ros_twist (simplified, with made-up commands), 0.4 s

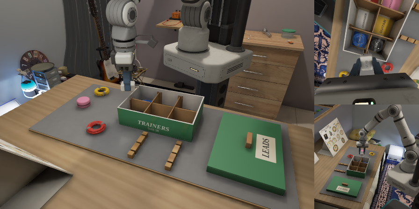R 517 119 123, 0 0 -100, 65 76 0, 33. Camera 858 672 456, -54 -64 -54, -76 65 -1

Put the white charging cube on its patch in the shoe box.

twist: {linear: {x: -0.175, y: 0.149, z: -0.021}, angular: {x: 0.01, y: -0.01, z: -0.68}}
gripper: {position: 0.028}
